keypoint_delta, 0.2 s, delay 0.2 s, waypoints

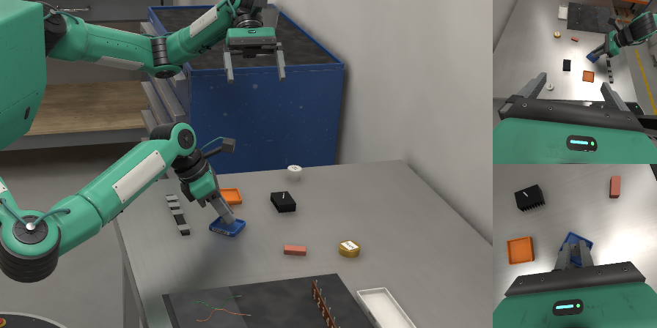R 4 839 1506, 56 82 9, 15 1 -99, 20. L 55 632 1793, 16 63 -76, -98 2 -19, 110. Camera 873, 2 43 90, 100 -5 0

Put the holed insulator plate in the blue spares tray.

R502514502500500496499500505 L500500500500500500500500500
